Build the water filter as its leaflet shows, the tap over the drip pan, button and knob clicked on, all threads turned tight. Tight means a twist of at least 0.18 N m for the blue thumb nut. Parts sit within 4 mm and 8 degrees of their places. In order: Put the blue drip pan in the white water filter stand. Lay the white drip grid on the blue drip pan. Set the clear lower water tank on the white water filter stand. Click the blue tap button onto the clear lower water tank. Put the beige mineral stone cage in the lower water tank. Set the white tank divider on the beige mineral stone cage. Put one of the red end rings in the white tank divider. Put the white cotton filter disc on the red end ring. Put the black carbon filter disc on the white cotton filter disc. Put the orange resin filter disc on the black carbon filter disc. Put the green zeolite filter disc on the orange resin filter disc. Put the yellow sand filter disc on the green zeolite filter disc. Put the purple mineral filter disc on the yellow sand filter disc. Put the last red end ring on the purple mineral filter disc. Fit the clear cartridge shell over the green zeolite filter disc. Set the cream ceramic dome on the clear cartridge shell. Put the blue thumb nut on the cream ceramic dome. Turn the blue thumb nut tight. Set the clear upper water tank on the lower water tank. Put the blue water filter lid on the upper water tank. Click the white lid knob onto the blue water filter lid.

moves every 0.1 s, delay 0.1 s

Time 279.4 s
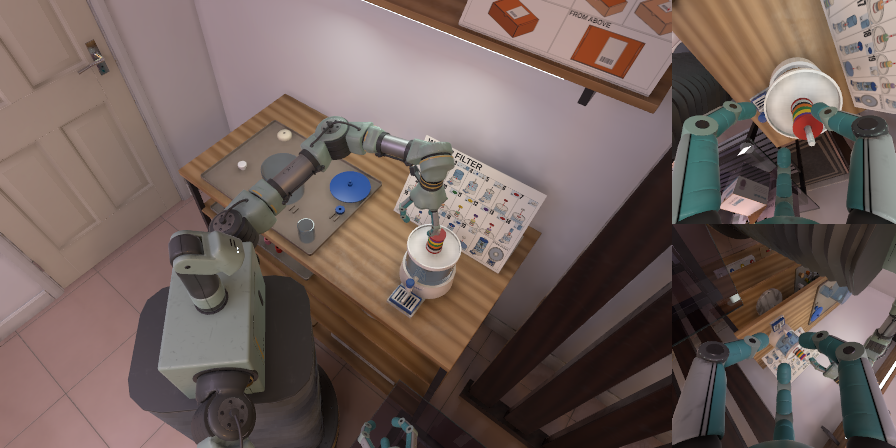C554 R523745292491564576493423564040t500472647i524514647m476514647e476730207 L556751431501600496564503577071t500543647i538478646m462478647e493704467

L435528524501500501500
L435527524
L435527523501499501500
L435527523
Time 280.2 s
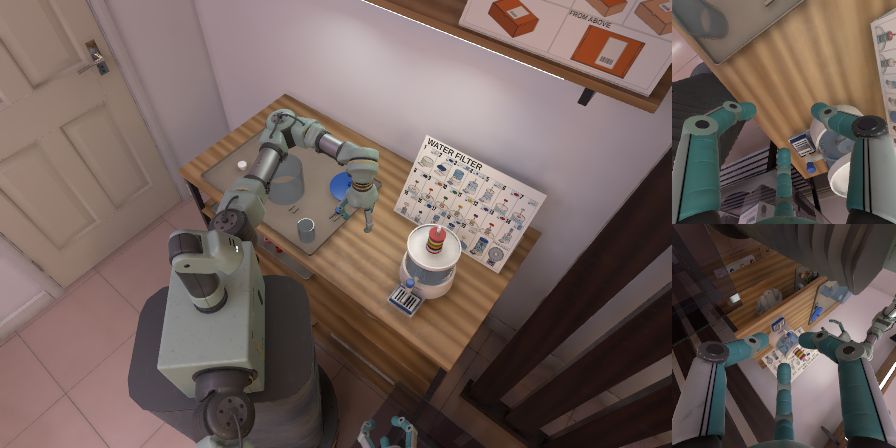C554 R523745292491564576493423564040t500472647i524514647m476514647e476730207 L513770447501600498564501577071t500543647i538478646m463479647e456718489

L435527523501500501500
L436527523
L436527523
L436526523501500500500
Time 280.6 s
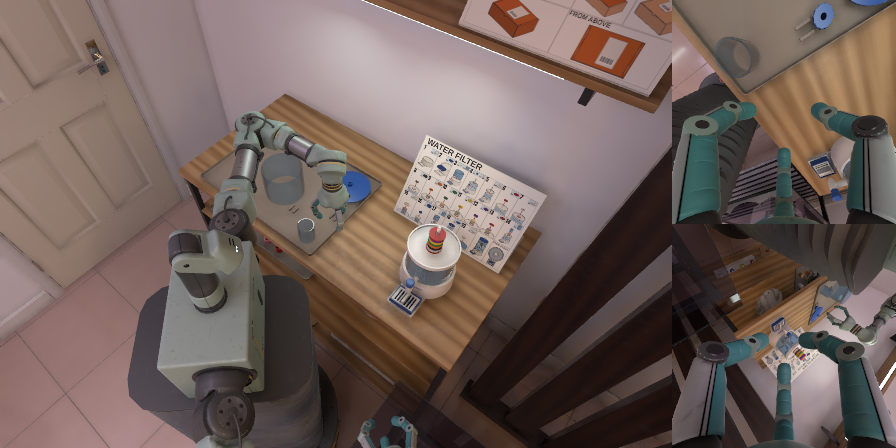C554 R523745292491564576493423564040t500472647i524514647m476514647e476730207 L492779455500600499564501577071t500543647i538478646m463478647e431722492

Re502500501 L443527520e432505488
L457527515e451505487
L474523509
L488514504
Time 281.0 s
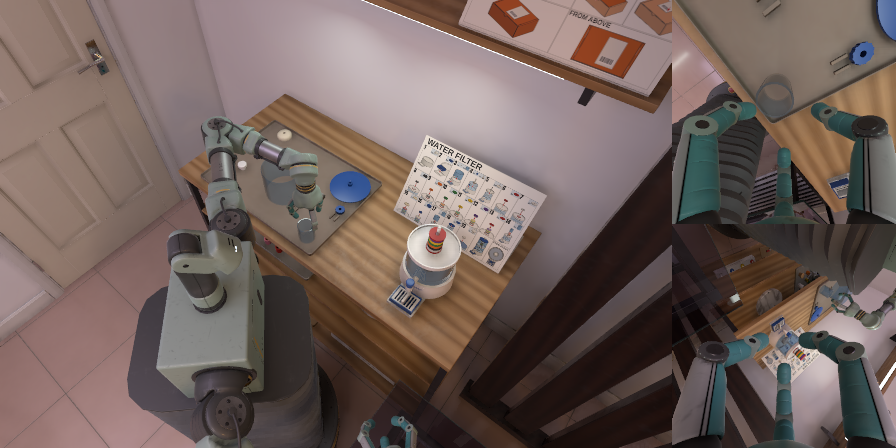C554 R523745292491564576493423564040t500472647i524514647m476514647e476730207 L473788461500600499564500577071t500543647i538478646m463478647e408724488

hold
L499501500501499500500
hold
hold
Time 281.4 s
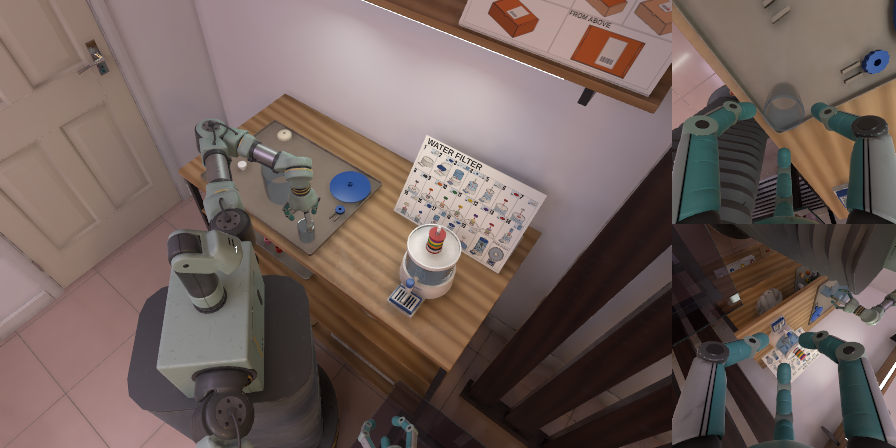C554 R524745292491564576493423564040t500472647i524514647m476514647e476730207 L470792463500600500564500577071t500543647i538478646m463478647e404725487

L499499500500500500500
L499501500
L499510500
L499521500
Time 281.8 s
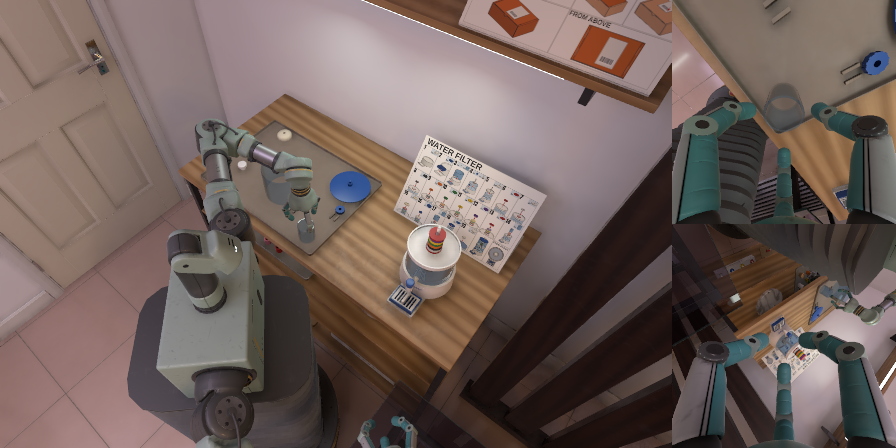C554 R523745292491564576493424564040t500472647i524514647m476514647e476729207 L470793463500600500563500577071t500543647i538478646m463478647e404724487

L499525500
L499523500
L499518500
L499514499500500500500
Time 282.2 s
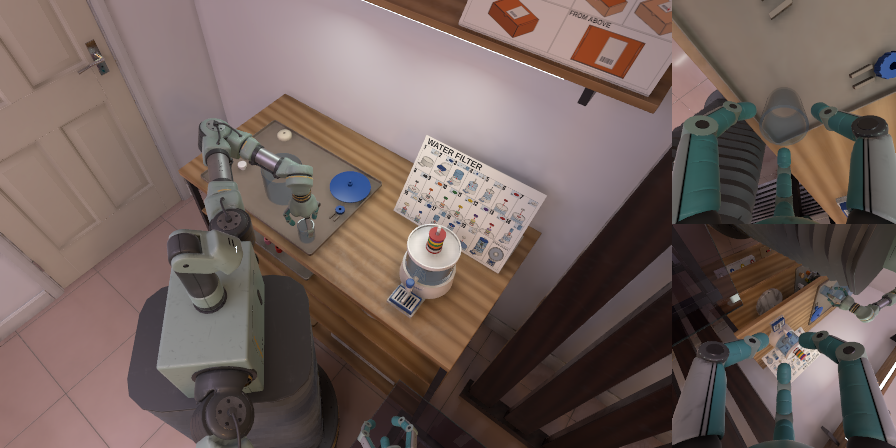C554 R523745292491564576493424564040t500472647i524514647m476514647e476729207 L470801463500600500563500577071t500543647i538478646m463478647e406725488

hold
L499503500
L499500500
hold
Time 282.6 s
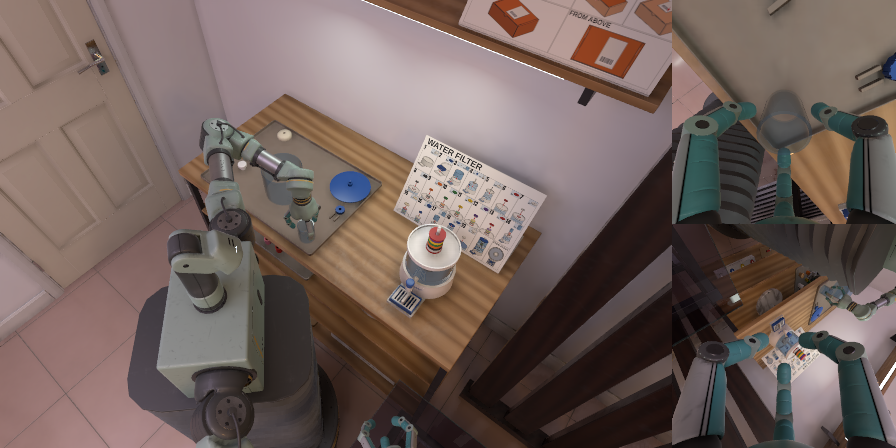C554 R523745292491564576493423564040t500472647i524514647m476514647e476729207 L470804463500600500563500577071t500543647i538478646m463478647e407725488

hold
hold
hold
L500499499
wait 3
Lt500495500i496502500m504502500
hold
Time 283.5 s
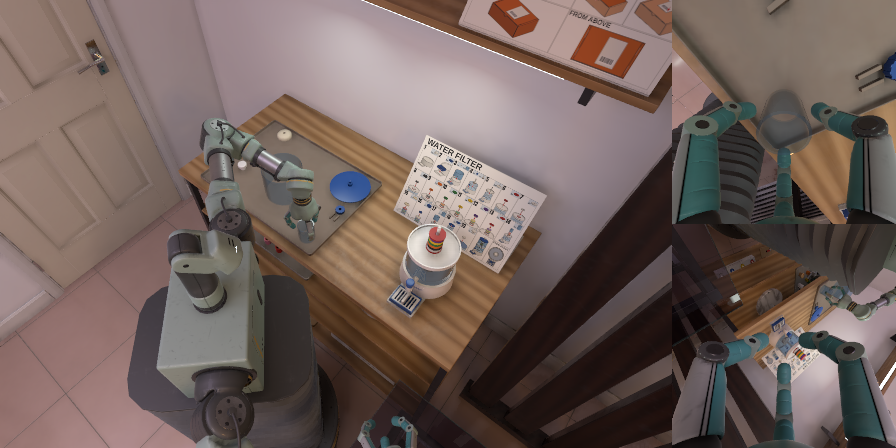C554 R523745292491564576493424564040t500472647i524514647m476514647e476729207 L470804462500600500563500577071t500543647i538478646m463478647e408725488

Lt500495500i496502500m504502500
Lt500494500i496502500m504502500
Lt500494500i496502500m504503500
Lt500494500i496502500m504503500
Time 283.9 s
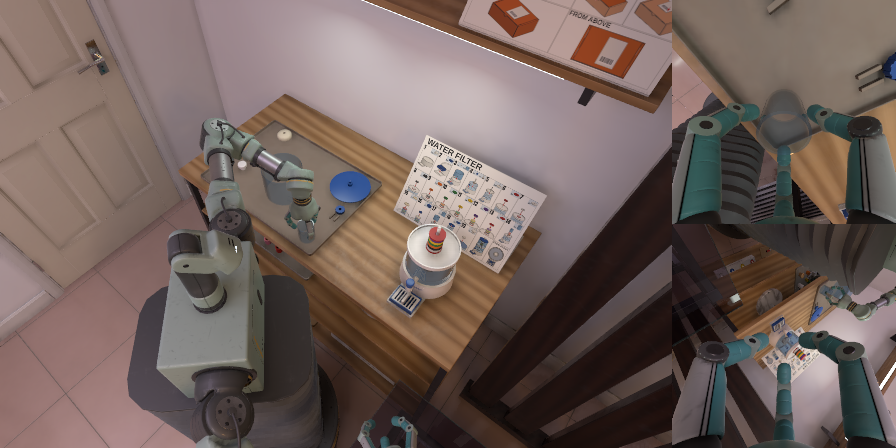C554 R523745292491564576493424564040t500472647i524514647m476514647e476729207 L470804462500600500563500577061t500537647i534480647m466481647e408725488

Lt500499500i496503500m504503500
Lt500497499i497502499m503501499
Lt500492498i492505498m508504498
Lt500488496i487508496m513507496
L499496499t500487496i485509495m514508495
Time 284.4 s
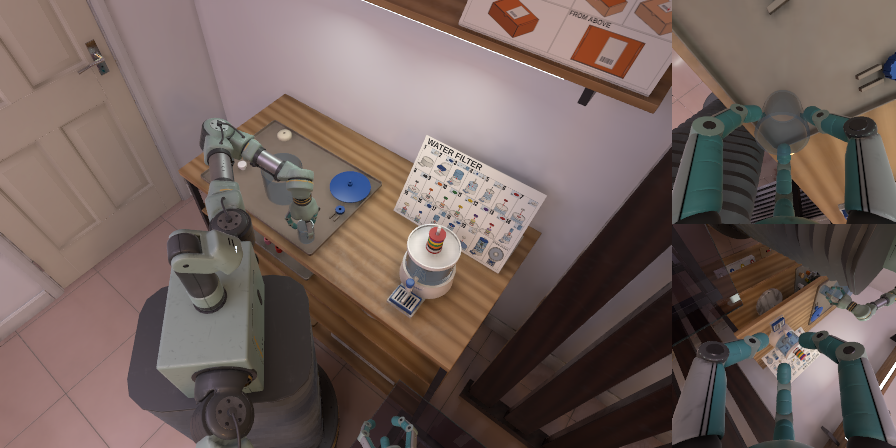C554 R523745292491564576493424564040t500472647i524514647m476514647e476729207 L470804462500600500563500577054t500533647i532481647m469482647e408725488

L500483499
L504467498
L515453494
L528447489
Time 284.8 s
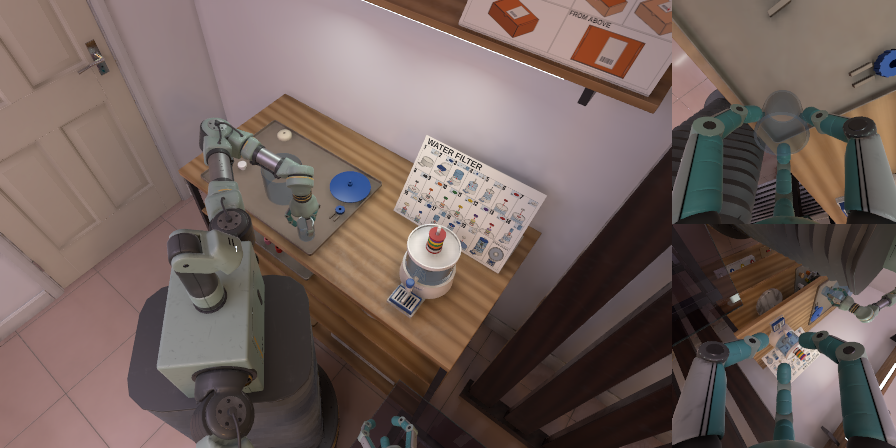C554 R523745292491564576493424564040t500472647i524514647m476514647e476729207 L471798462500600500563500577053t500533647i531481646m470482646e407724488

L542450483
L552455480
L556459478
L558461477
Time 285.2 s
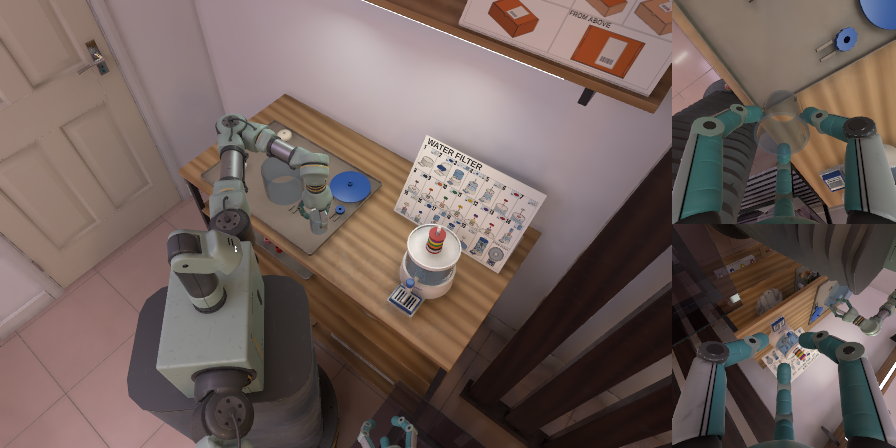C554 R523745292491564576493424564040t500472647i524514647m476514647e476730207 L485782457500600500563500577053t500533647i531481646m470482646e420723491

Re501500500 L557461477e575487497
L557461477e573483492
L557461478e570479487
L557461478
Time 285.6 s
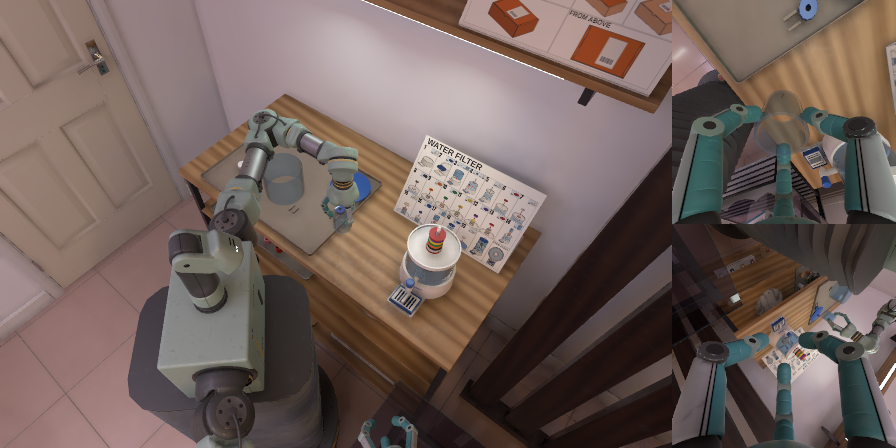C554 R523745292491564576493424564040t500472647i524514647m476514647e476729207 L504769450500600500563500577053t500533647i531481646m470482646e445720491

L557461478
L557461477
L557461477
L557461477
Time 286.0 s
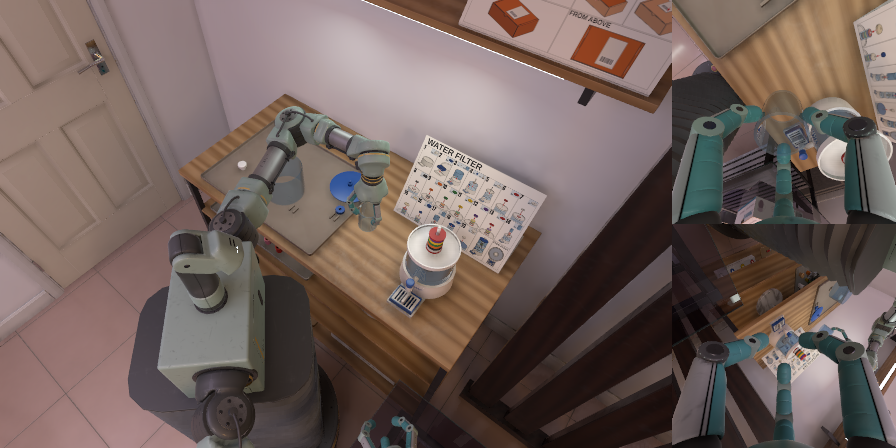C554 R523745292491564576493424564040t500472647i524514647m476514647e476729207 L524757443499600500563500577053t500533647i531481646m470482646e466712485

L557461478
L557461478
L557461478
L557462478
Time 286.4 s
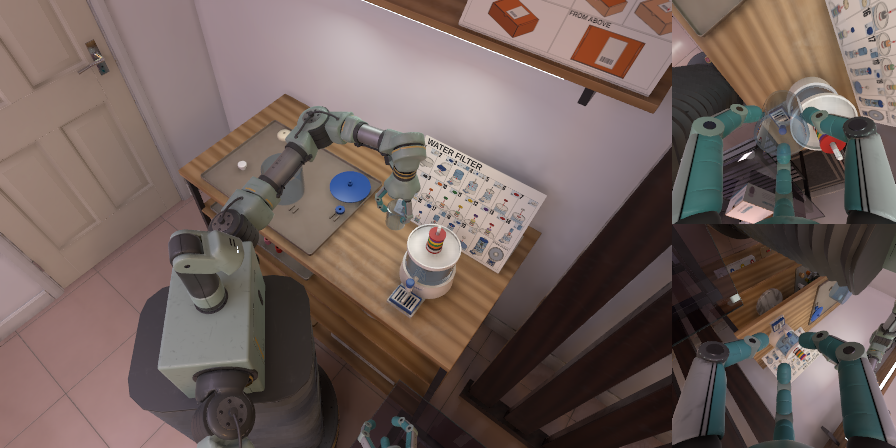C554 R523745292491564576493424564040t500472647i524514647m476514647e476729207 L543744435499600500563501577053t500533647i531481646m470482646e484703474

L558465477
L557470478
L548484481
L535497487500499499500
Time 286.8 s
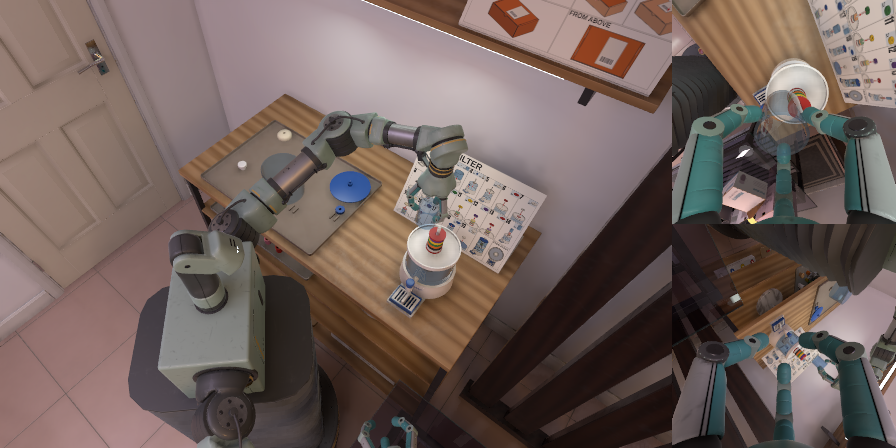C554 R523745292491564576493424564040t500472647i524514647m476514647e476729207 L563733428499600500563501577053t500533647i531481646m470482646e499693457

L519505494
hold
L501501501
hold
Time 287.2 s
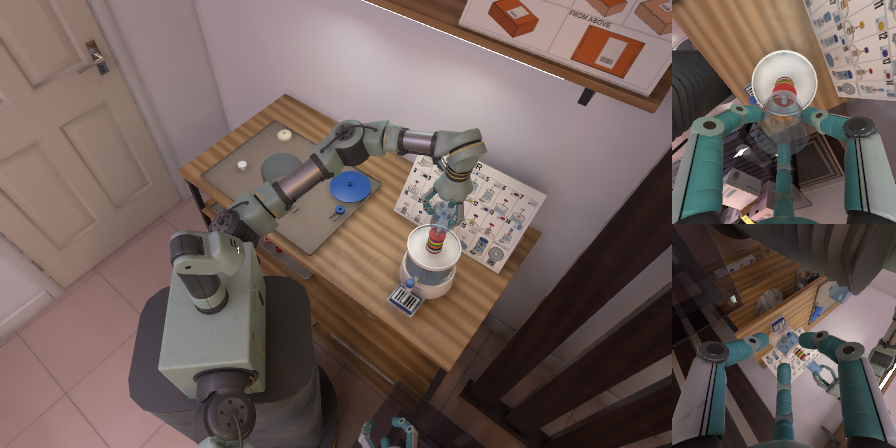C554 R524745292491564576493423564040t500472647i524514647m476514647e476729207 L570734425500600500563500578053t500533647i531481646m470482646e505692448

hold
hold
L499508501
L499516502
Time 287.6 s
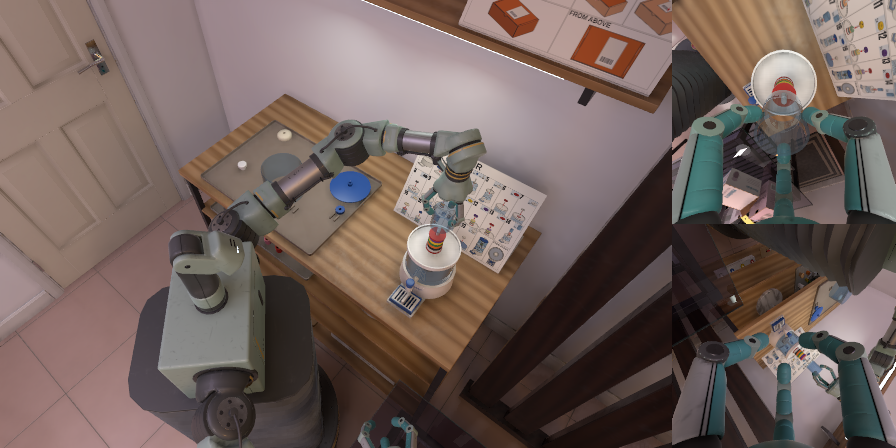C554 R523745292491564576493423564040t500472647i524514647m476514647e476729206 L570734425500600500563500578053t500533647i531481646m470482646e505692448

L499524503
L499525503
L499523502
L499518502
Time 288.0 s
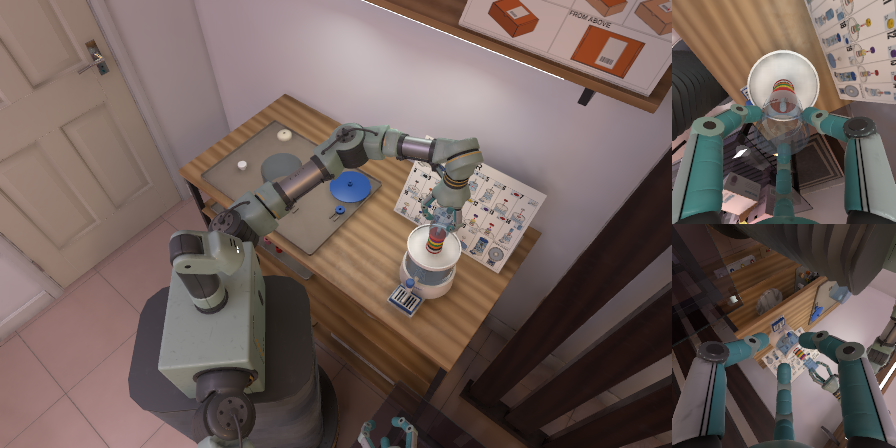C554 R523745292491564576493423564040t500472647i524514647m476514647e476729207 L571742426500600500563500578053t500533647i531481646m470482646e506697450

L499516501
L499516501
L498524501500500501500
L498532501
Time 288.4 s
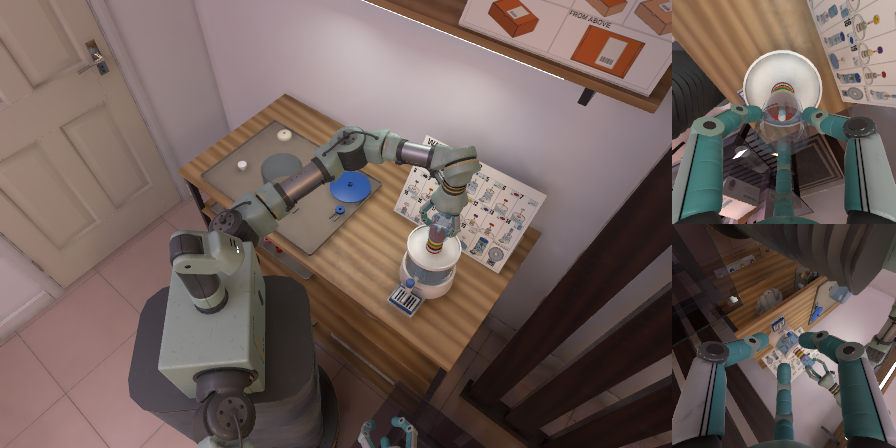C554 R523745292491564576493423564040t500472647i524514647m476514647e476729207 L571748426500600500563500578053t500533647i531481646m470482646e506701451

L498536501
L499535501
L499527500
L498519500
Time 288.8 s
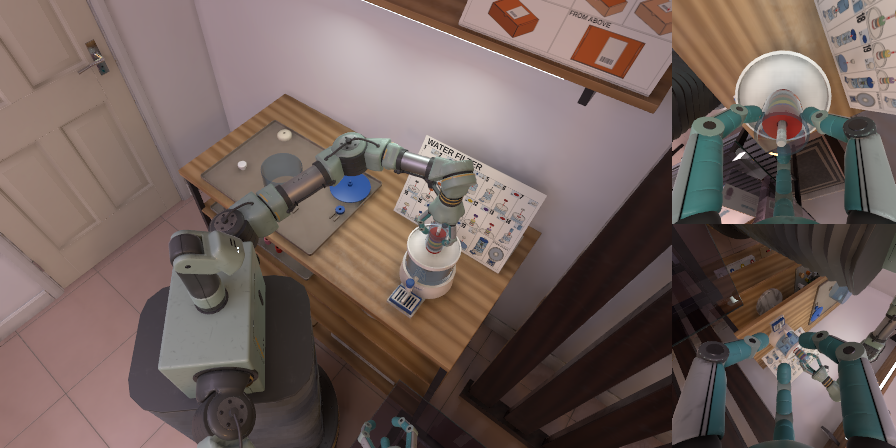C554 R524745292491564576493423564040t500472647i524514647m476514647e476729207 L571760426499600500563501578053t500533647i531481646m470482646e506708453

hold
L498504501
hold
hold
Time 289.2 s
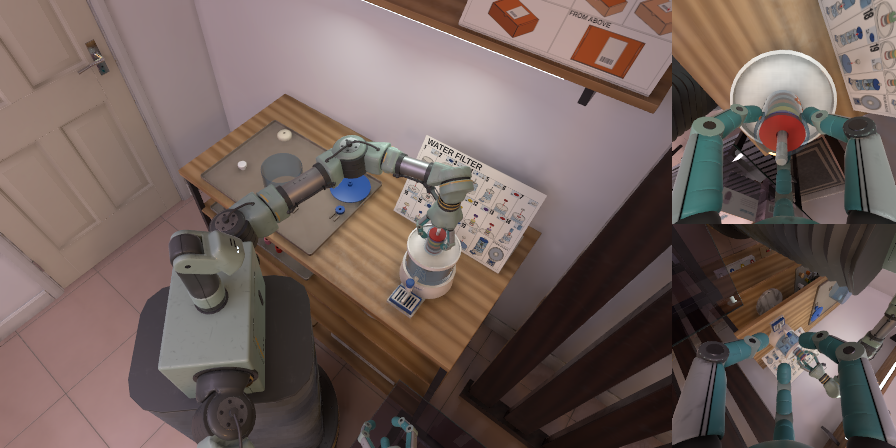C554 R523745292491564576493423564040t500472647i524514647m476514647e476729207 L570763426499600500563501578053t500533646i531481646m470482646e506711454

hold
hold
hold
L498500502
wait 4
Lt500493498i491507497m508506498
Lt500498500i498502500m502501500
Lt500501500i501499500m499499500
L499500501t500502500i502499500m498499500
Lt500503500i503498500m497498500
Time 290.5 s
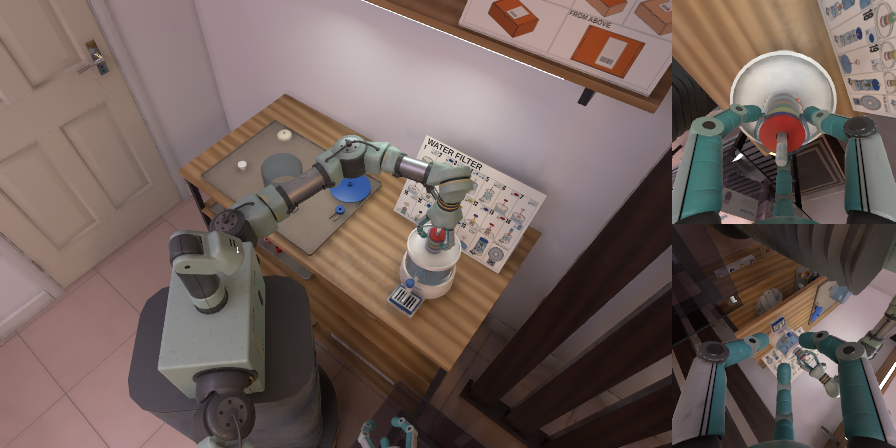C554 R523745292491564576493423564040t500472647i524514647m476514647e476729207 L570763426499600500563501578056t500534647i532481647m469482647e506711454

Lt500507500i505498500m496498500
Lt500509500i506497500m494496500
Li504498500m495498500
Li502499500
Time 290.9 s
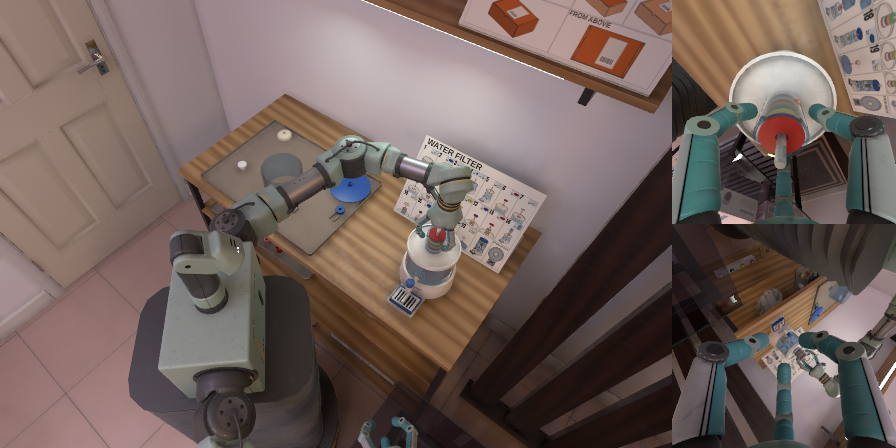C554 R523745292491564576493423564040t500472647i524514647m476514647e476729207 L570764426499600500563501578068t500542647i537478647m464479646e506711454

hold
L499494501
L499480501
L498464502
L494449508500498499500
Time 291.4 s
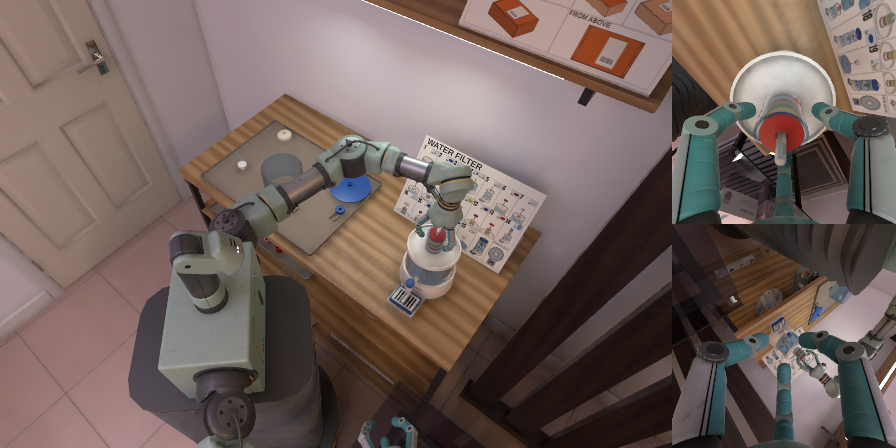C554 R523745292491564576493423564040t500472647i524514647m476514647e476729207 L571762426499600500563501578072t500544647i538478647m462479646e506710454

L489445518500496499500
L480456535500492500500
L473475549500490500500
L470500557499488500500
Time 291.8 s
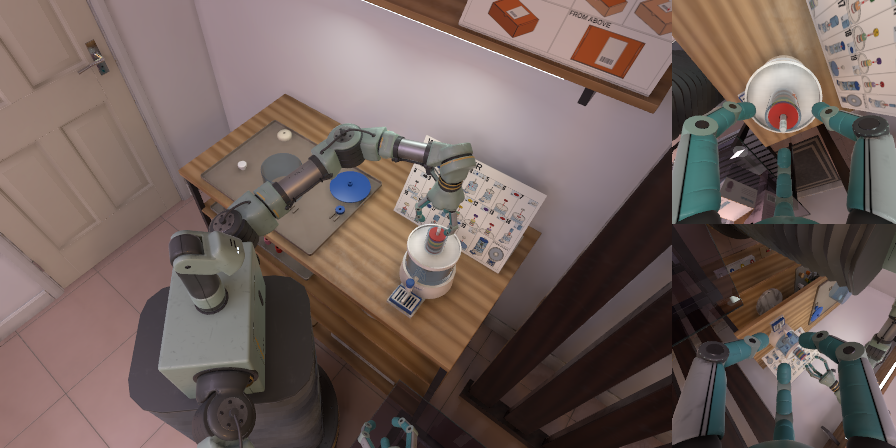C554 R523745292491564576493423564040t500472647i524514647m476514647e476729206 L568746431500600500560500580072t500544647i538478647m462479646e503700455

L469518559500487500500
L470529558500487500500
L470533557500488500500
L470534556500488500500
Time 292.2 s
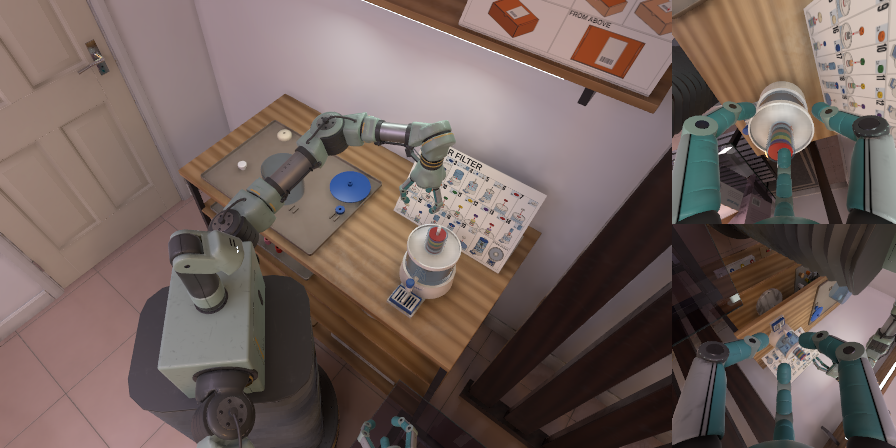C554 R523745292491564576493423564040t500472647i524514647m476514647e476729207 L558749450500600500548500588072t500544647i538478647m462479646e491703468

L470534556500488500500
L470534556500487500500
L471534556500487500500
L471533556500487500500
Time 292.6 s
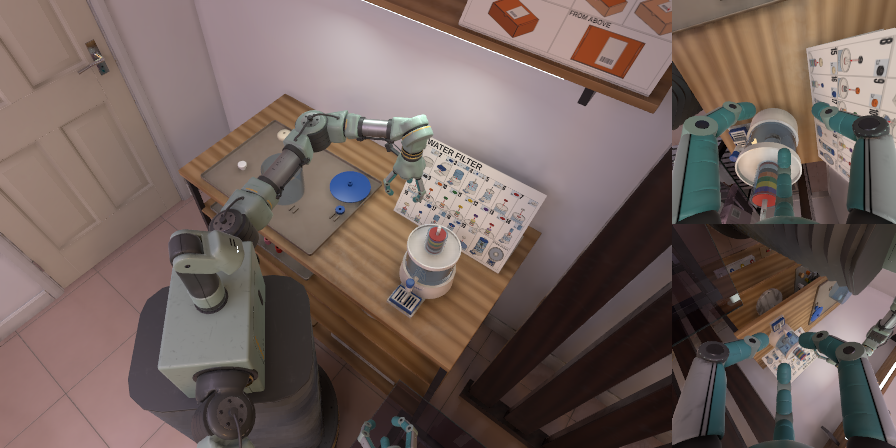C554 R523745292491564576493423564040t500472647i524514647m476514647e476729207 L549761468500600499535501594072t500544647i538478647m462479646e479711478

L470533556501488500500
L470533556501488500500
L470533556501488500500
L471533555500488500500
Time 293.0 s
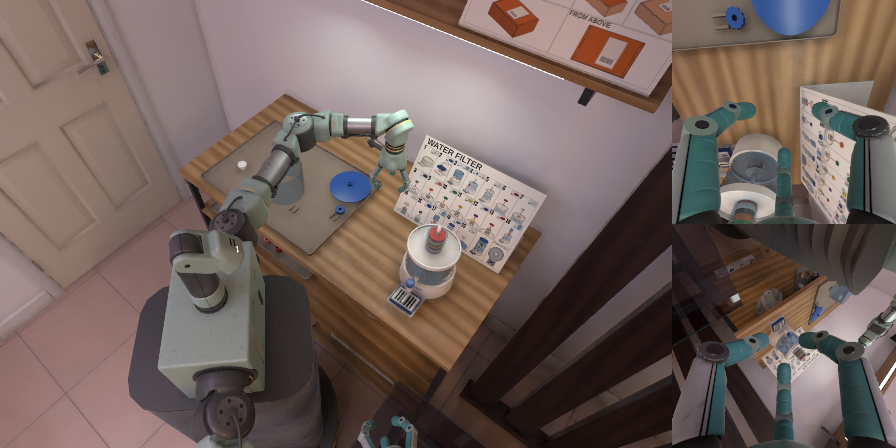C554 R523745292491564576493423564040t500472647i524514647m476514647e476729207 L539772487500600500521500598072t500544647i538478647m462479646e468717485

L471533555500488500500
L471533555500488500500
L470533556501487500500
L470533555501487500500
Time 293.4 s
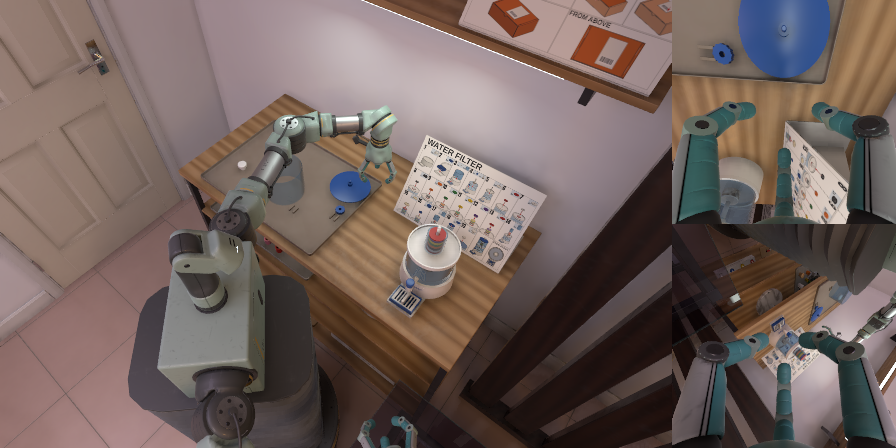C554 R523745292491564576493424564040t500472647i524514647m476514647e476729207 L530784505500600499507501600072t500544647i538478647m462479646e462722487

L472533552501488500500
L477531541501491499500
L484526529501494499500
L491516515
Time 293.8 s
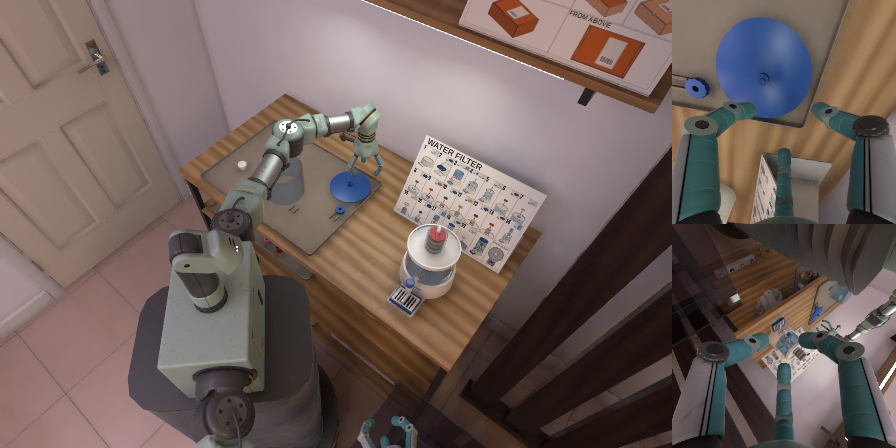C554 R523745292491564576493424564040t500472647i524514647m476514647e476729207 L520795523500600499493501600072t500544647i538478647m462479646e460727488

hold
hold
hold
hold
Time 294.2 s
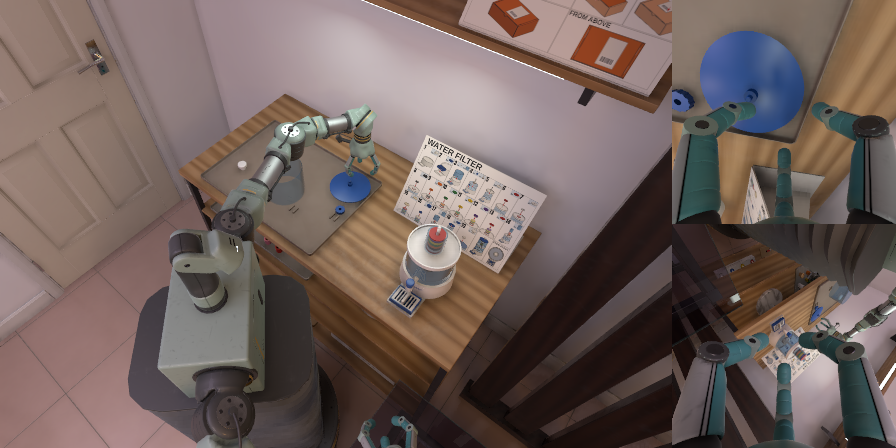C554 R523745292491564576493424564040t500472647i524514647m476514647e476729207 L518800527500600500491500600072t500544647i538478647m462479646e461729487

hold
hold
L499497498
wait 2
L499498498
hold
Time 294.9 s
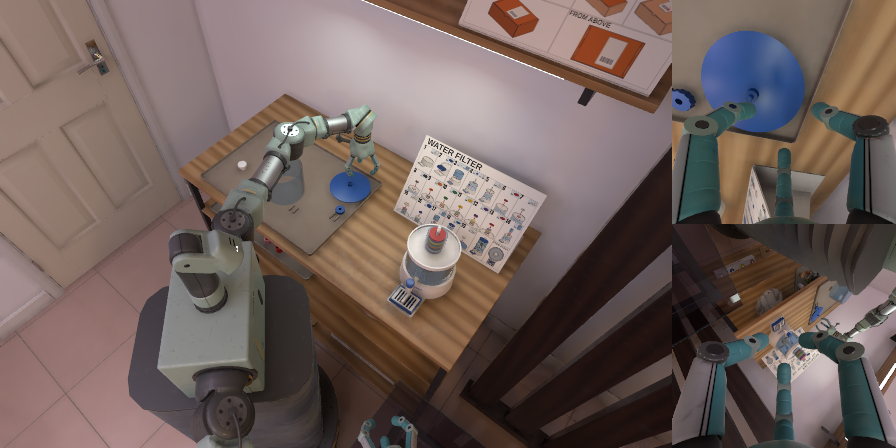C554 R523745292491564576493424564040t500472647i524514647m476514647e476729207 L518799526500600500491500600072t500544647i538478647m462479646e460729487

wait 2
B500501501
B498508506
B494520514
B489534523
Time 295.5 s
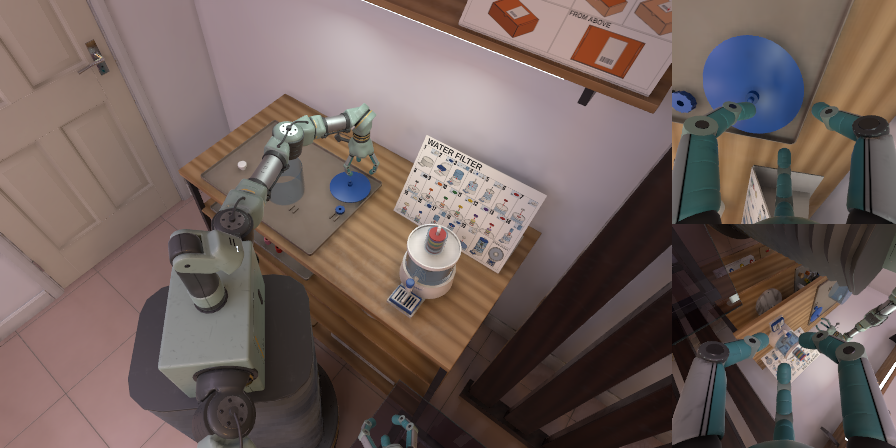C554 R524745294490564576492423564040t500472647i524514647m476514647e476729208 L516798528500600501490499599072t500544647i538478647m462479646e459729489

B484546532
B481555539
B479561543
B478563544
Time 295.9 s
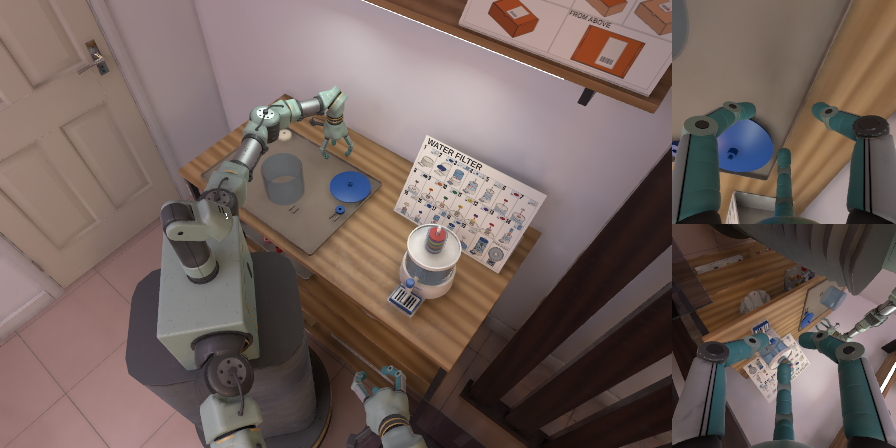C554 R519745322483564575486424563040t500472647i524514647m476514647e480729228 L490799554500600500481500598072t500544647i538478647m462479646e440729506

L501497498500500500500 B478562543
B480557540
B483549535
B487538527
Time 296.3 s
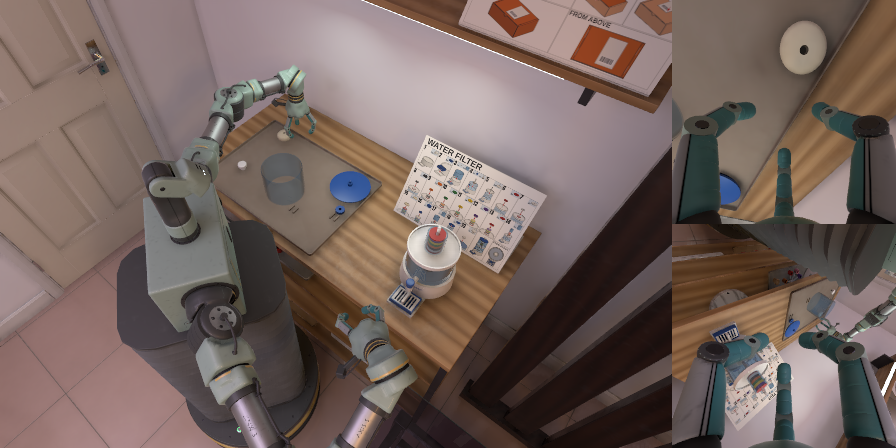C554 R509745356475565572479424561040t500472647i524514647m476514647e482729258 L454800583500600500469500595072t500544647i538478647m462479646e409729530

B492526518
hold
hold
hold
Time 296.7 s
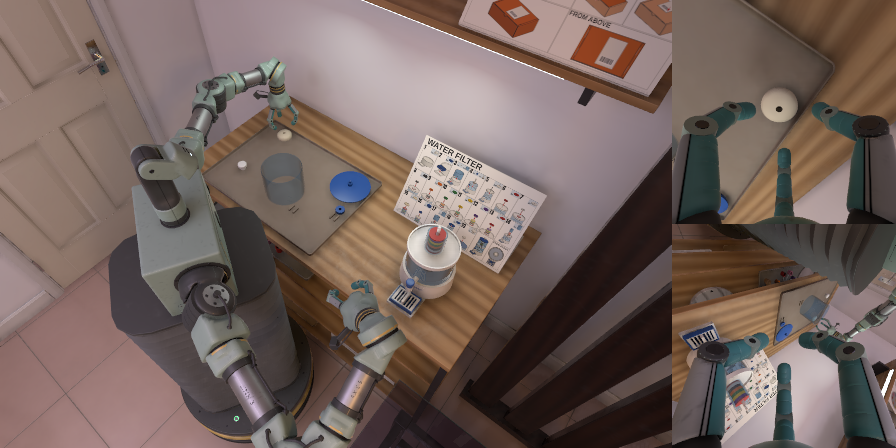C554 R505745368472565571476424560040t500472647i524514647m476514647e481729272 L440800593500600500465500594072t500544647i538478647m462479646e394728540

hold
hold
hold
hold
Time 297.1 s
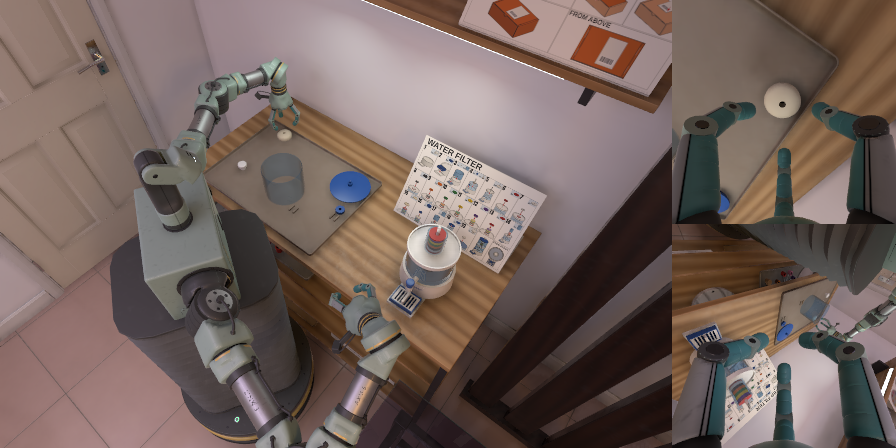C554 R506745367472564571477423560040t500472647i524514647m476514647e482729272 L441799592500600500465500594072t500544647i538478647m462479646e395729539

hold
hold
hold
hold
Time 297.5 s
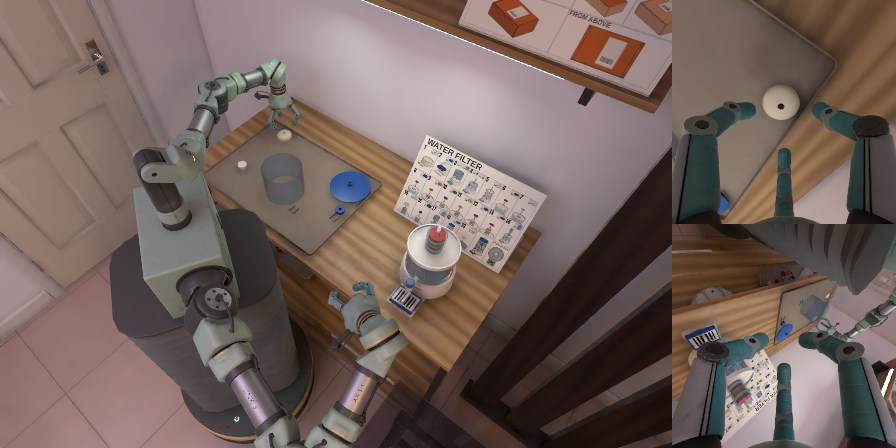C554 R506745367472564571477424560040t500472647i524514647m476514647e482729272 L440799592500600500465500594072t500544647i538478647m462479646e395729539

hold
hold
L498514497
L497528495
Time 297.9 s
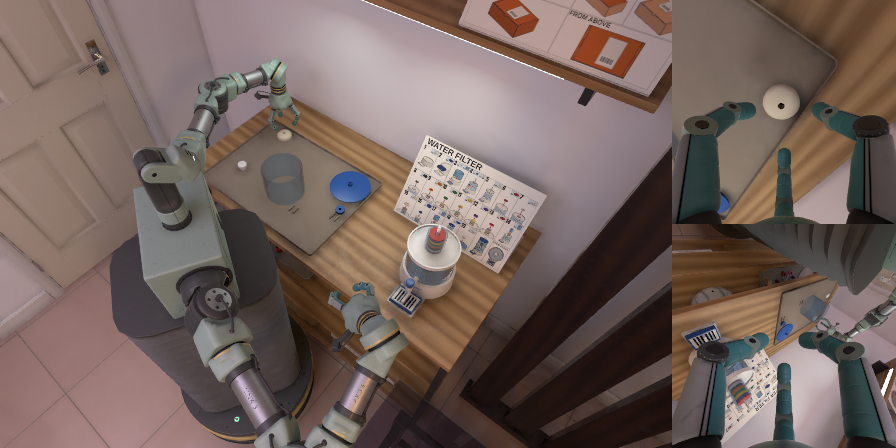C554 R505745367472564571477424560040t500472647i524514647m476514647e482729272 L440799592500600500465500594072t500544647i538478647m462479646e395729539

L497537495
L498535497
L499527498
L499519499
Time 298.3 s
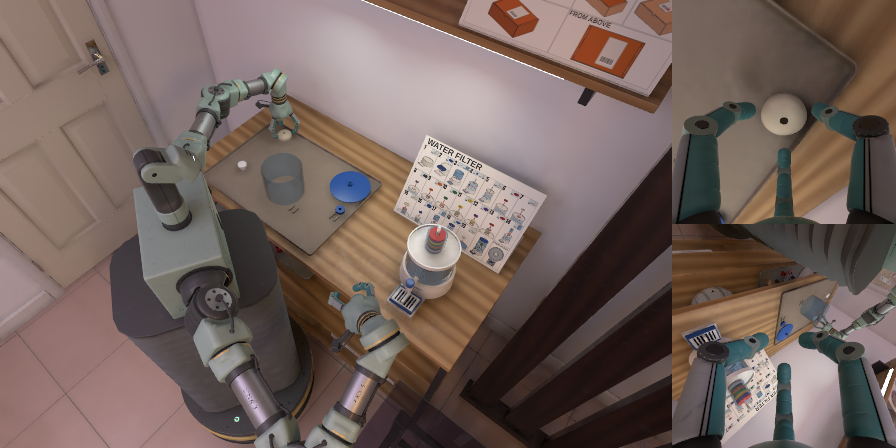C554 R506745367472564571477424560040t500472647i524514647m476514647e482729272 L440811591500600500465500594072t500544647i538478647m462479646e395733539

L499510499
hold
hold
hold
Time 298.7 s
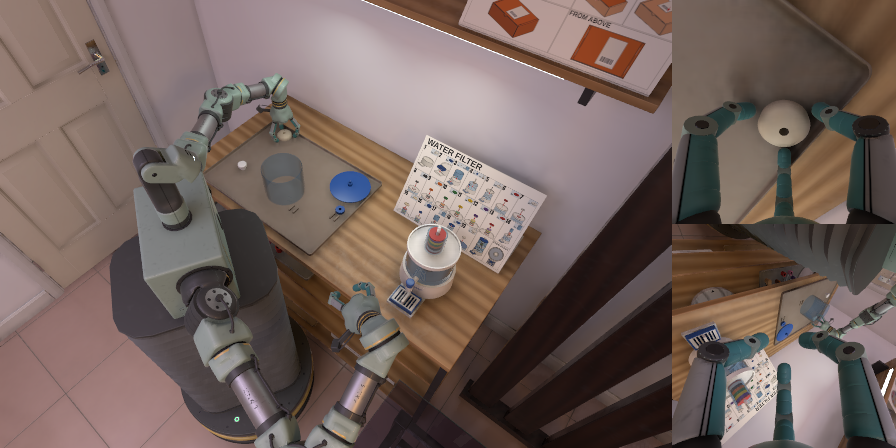C554 R506745367472564571477424560040t500472647i524514647m476514647e482729272 L440815591500600500465500594072t500544647i538478647m462479646e397736538

Lt500495500i496503500m504502500
hold
Lt500495500m504502500
Lt500495500i496502500m504502500
Lt500495500i495502500m504502500
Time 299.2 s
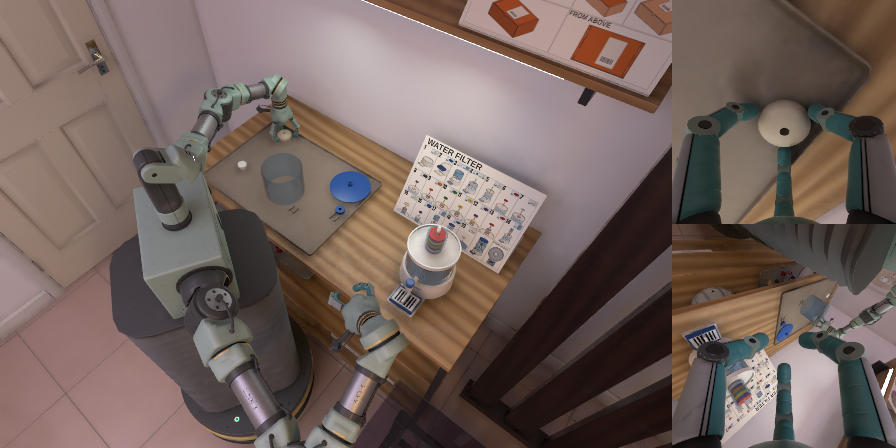C554 R506745367472564571477424560040t500472647i524514647m476514647e482729272 L440815591500600500465500594064t500539647i536480647m465480647e397736538

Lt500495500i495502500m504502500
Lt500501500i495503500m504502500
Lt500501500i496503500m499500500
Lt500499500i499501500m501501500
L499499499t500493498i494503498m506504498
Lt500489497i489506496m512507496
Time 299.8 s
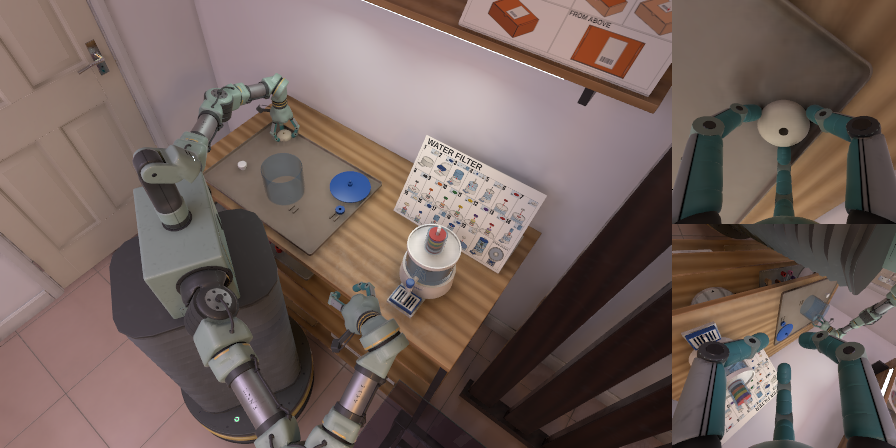C554 R506745367472564571477424560040t500472647i524514647m476514647e482729272 L440815591500600500465500594057t500536647i532482647m468482647e397736538

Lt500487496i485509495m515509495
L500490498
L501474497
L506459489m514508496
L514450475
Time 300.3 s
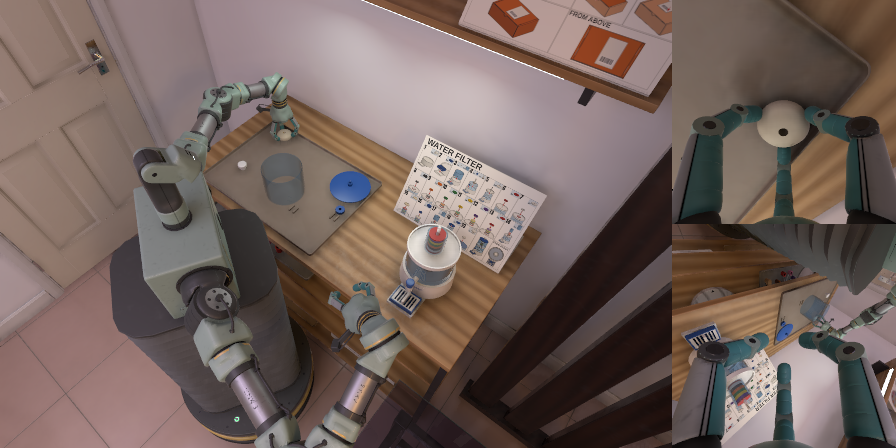C554 R506745367472564571477424560040t500472647i524514647m476514647e482729272 L440813591500600500465500594055t500535646i531482646m469482646e396735539

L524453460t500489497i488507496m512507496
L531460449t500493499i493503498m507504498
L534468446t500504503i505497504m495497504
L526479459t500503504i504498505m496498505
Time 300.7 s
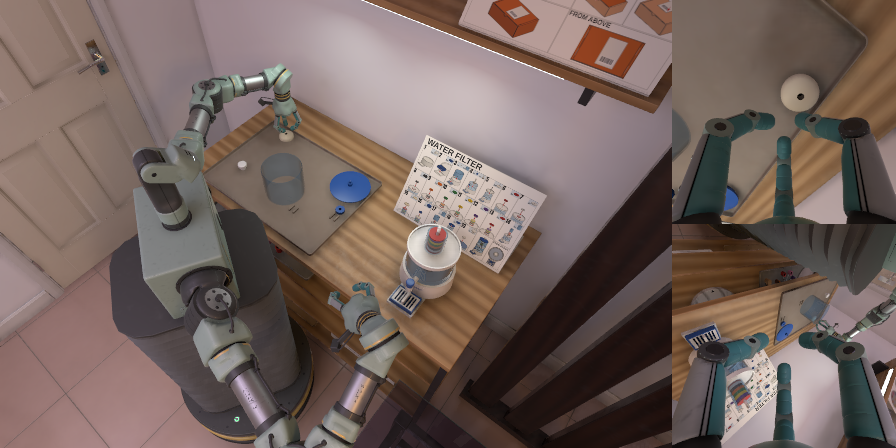C554 R505745367472564571476424560040t500472647i524514647m476514647e482729272 L447798581500600501465500594024t500521643i517490642m484491642e390728539

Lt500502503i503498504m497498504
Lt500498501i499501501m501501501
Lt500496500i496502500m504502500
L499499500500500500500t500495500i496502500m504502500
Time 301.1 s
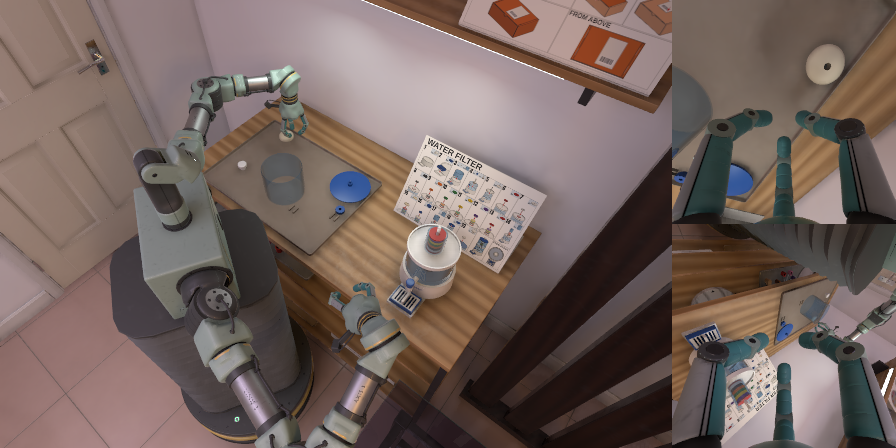C554 R506745367472564571477423560040t500472647i524514647m476514647e482729272 L453793570500600501465499594030t500523646i520488646m480489646e390726539

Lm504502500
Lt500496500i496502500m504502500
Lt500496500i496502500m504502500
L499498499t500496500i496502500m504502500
